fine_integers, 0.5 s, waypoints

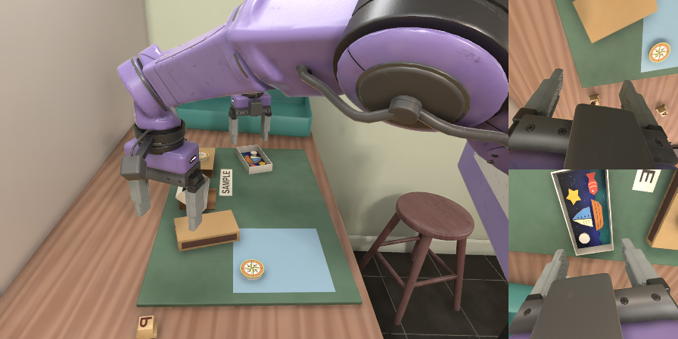R 602 -289 64, 0 0 -100, 80 60 0, 78. L 600 151 124, 0 0 -100, -100 4 0, 83. Base. Camera 359 533 466, 23 -83 -51, -96 -29 5
60237,-28944,6407,13980,28116,55,7846,59997,15059,12433,-21793,22608,45,8300,0,0,0

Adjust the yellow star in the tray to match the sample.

60250,-28966,6372,13983,28121,55,7846,61033,8092,6687,-10295,29674,-51,8300,-13,0,3
